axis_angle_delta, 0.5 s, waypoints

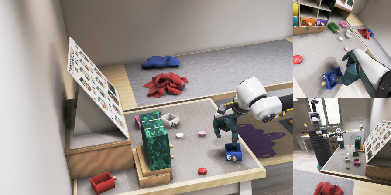R 383 -475 59, -1 0 -100, 2 -100 0, 39, tips 15 10 124, 15 84 125, 7 43 74, -10 40 66, -21 39 59. Base. Camera 1189 483 772, -44 -81 -40, -85 52 -11

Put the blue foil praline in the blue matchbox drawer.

position: 0.2 -1.1 0.0; rotation: 0.08 -0.22 0.97 2.1; gripper: 5.0; thumb: 0.0 -0.7 0.0; index: 0.0 0.8 0.0; middle: 0.0 0.0 0.0; ring: 0.0 0.0 0.0; little: 0.0 0.0 0.0
base: 0.0 0.0 0.0
